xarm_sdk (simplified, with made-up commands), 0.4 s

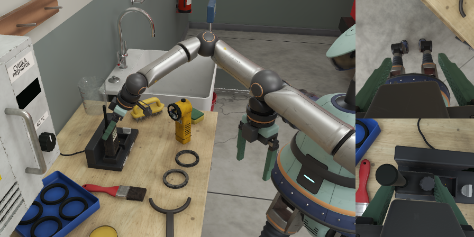R 510 -566 146, 36 -35 -87, -71 -71 -1, 58. L 345 -47 282, 0 0 -100, 0 -100 0, 80. Camera 868 371 868, -47 -67 -57, -82 57 0
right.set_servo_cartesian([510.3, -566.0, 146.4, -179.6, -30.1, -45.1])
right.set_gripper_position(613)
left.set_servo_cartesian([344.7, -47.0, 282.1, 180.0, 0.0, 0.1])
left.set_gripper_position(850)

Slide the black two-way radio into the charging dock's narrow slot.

right.set_servo_cartesian([509.5, -566.0, 117.0, -179.6, -30.1, -45.2])
right.set_gripper_position(499)
left.set_servo_cartesian([344.5, -46.8, 282.1, 180.0, 0.0, 0.1])
